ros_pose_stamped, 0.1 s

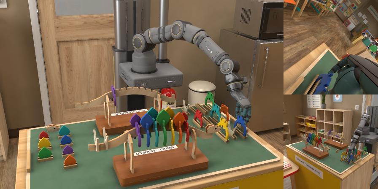R 669 209 83, 0 0 -100, 100 -1 0, 28, tips 13 10 104, 13 65 105, 5 37 56. Base. Camera 1583 -530 653, -87 30 -39, 32 95 0
pose: {position: {x: 0.6688, y: 0.2093, z: 0.0827}, orientation: {x: -0.709, y: -0.705, z: -0.001, w: 0.001}}
gripper: {position: 0.0279}
thumb: {thumb_x: 0.0128, thumb_y: 0.0102, thumb_z: 0.1042}
index: {index_x: 0.0129, index_y: 0.0647, index_z: 0.1053}
middle: {middle_x: 0.0054, middle_y: 0.0368, middle_z: 0.0562}
base: {forward: 0.0000, left: 0.0000, turn_left: 0.000}

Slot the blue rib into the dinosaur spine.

pose: {position: {x: 0.6661, y: 0.2048, z: 0.1100}, orientation: {x: -0.709, y: -0.705, z: -0.001, w: 0.001}}
gripper: {position: 0.0131}
thumb: {thumb_x: 0.0129, thumb_y: 0.0162, thumb_z: 0.1037}
index: {index_x: 0.0135, index_y: 0.0584, index_z: 0.1046}
middle: {middle_x: 0.0054, middle_y: 0.0367, middle_z: 0.0568}
base: {forward: 0.0000, left: 0.0001, turn_left: 0.000}
